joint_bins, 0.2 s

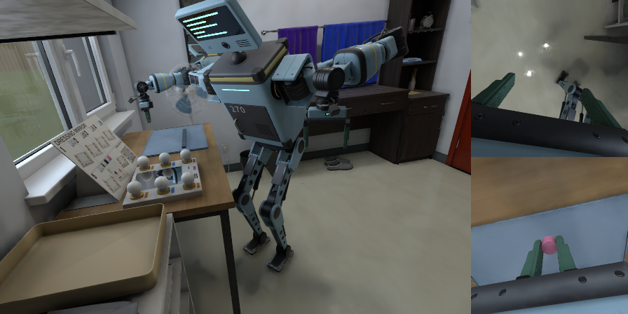R joints 103 110 -78 95 -86 86 21, 279 -681 135, -2 -1 -100, -57 -82 2, 22. L joints 82 124 -56 141 -76 76 -134, 237 460 172, -1 1 -100, 41 -91 -1, 110. Torso joints 365. Base. Camera 988 789 474, -65 -66 -39, -68 72 -9

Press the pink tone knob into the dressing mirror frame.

132 118 129 148 124 131 158 0 128 128 127 128 127 128 128 255 129 128 128 128
